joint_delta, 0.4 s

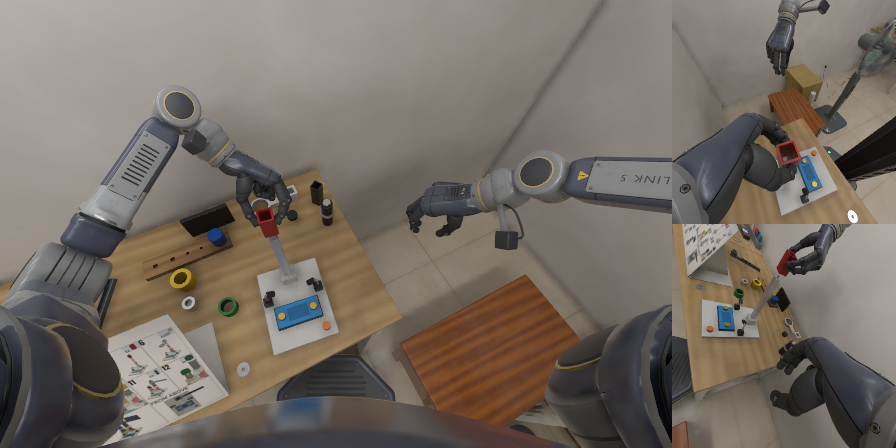R joints 61 101 -127 106 -44 24 115, 403 -196 302, 0 0 -100, 37 93 0, 32, tips 15 23 124, 24 70 125, 6 70 125, -10 40 66, -21 39 59. L joints 45 53 -66 80 93 -101 -27, 401 137 347, -58 -6 -81, -29 95 14, 26, tips 15 -27 124, 24 -68 125, 7 -69 125, -10 -43 56, -22 -42 51. Torso joints 830. Base. Head 0 60. Camera 100 -1 854, 49 0 -87, 0 -100 0

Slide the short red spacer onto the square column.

R500500500500500500500501t500500500r500501499l501500499 L498495497491495502491485t502482495i499509498m500509497r500500500l501500500 B500500500 E500500
